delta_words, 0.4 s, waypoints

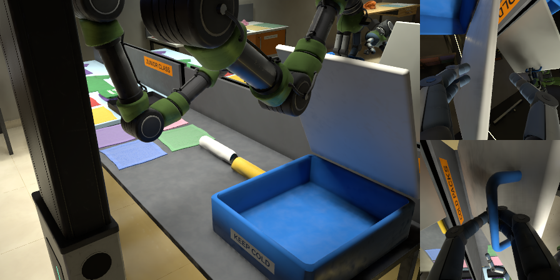R 387 280 1098, -2 100 -1, -81 -2 -58, 0, tips 0 -6 144, 12 3 146, -12 2 146. L 249 377 1278, 88 39 -25, 40 -37 84, 69, tips 0 44 145, 12 -42 146, -12 -43 146. Base. Camera 1644, -2 42 91, 100 4 0

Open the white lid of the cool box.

R right 0t500501499i500498500m500498499 L right 22 up 1 near 29 tipaway 0 open 1t500500500i500500500m500500500 B500500500
